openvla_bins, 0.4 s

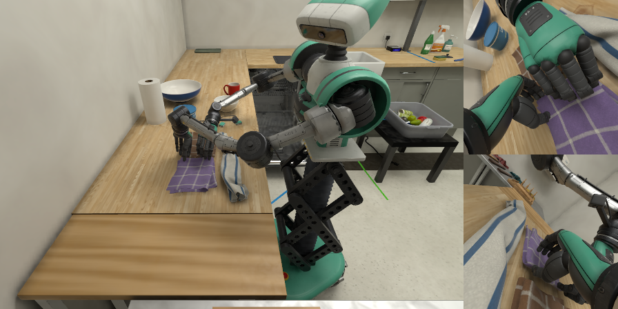R -99 5 1059, -17 97 17, -1 17 -99, 32, tips 15 23 124, 21 70 125, 4 70 125, -12 71 121, -27 73 109. L -198 7 1058, -12 93 34, -1 35 -94, 36, tips 15 -21 124, 21 -72 125, 4 -72 125, -13 -73 122, -27 -75 109. Base. Camera 1557, -1 -82 -57

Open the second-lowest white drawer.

128 96 111 142 138 129 84 128 128 128 128 128 128 128 128 128 128 128 128 128 128 128 127 102 99 144 119 118 96 128 128 128 128 128 128 128 128 128 128 128 128 128 128 128 128 128 128
